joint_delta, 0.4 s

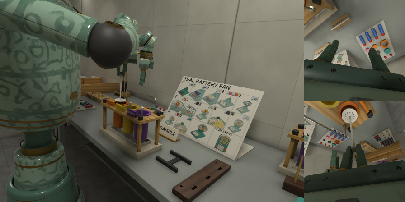R joints 76 8 -79 112 102 -82 19, 292 141 289, -15 55 -82, -97 -26 0, 11. L joints 67 69 -69 119 122 -116 88, 368 325 228, -9 0 -100, 0 100 0, 77. Torso joints 408. Base. Camera 451 -659 395, -2 96 -26, 100 5 7

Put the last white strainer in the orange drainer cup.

R469502493497466504486496 L502500500501502499501500 T499 B500500500
